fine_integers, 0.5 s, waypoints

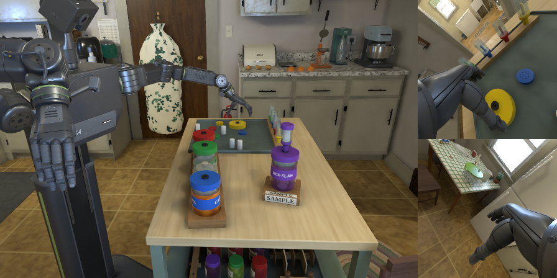R 478 -307 1186, 0 0 -100, 79 -62 0, 81, tips 13 -10 103, 18 89 104, 3 90 105, -11 90 102, -24 88 86. L 264 763 934, -1 0 -100, -86 -50 1, 81, tips 12 18 99, 18 -97 100, 3 -98 101, -11 -98 97, -23 -95 81. Base. Camera 957 -577 1447, -51 77 -39, 84 54 -2
47796,-30702,118562,-28247,-13728,-49,8060,1255,-1038,10328,1774,8901,10426,331,8963,10527,-1054,8992,10217,-2366,8785,8575,26432,76258,93372,27204,-15648,-77,8060,1234,1826,9918,1786,-9663,9981,298,-9756,10070,-1101,-9772,9714,-2337,-9479,8073,0,0,0

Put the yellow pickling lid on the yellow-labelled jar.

47767,-30673,118528,-28258,-13776,-28,8060,1252,-1034,10329,1776,8898,10428,330,8961,10529,-1056,8989,10218,-2367,8783,8577,24700,78192,91113,27759,-14736,-133,8060,1237,1854,9906,1724,-9712,9985,300,-9774,10065,-1095,-9775,9709,-2346,-9575,8037,28,-56,-8
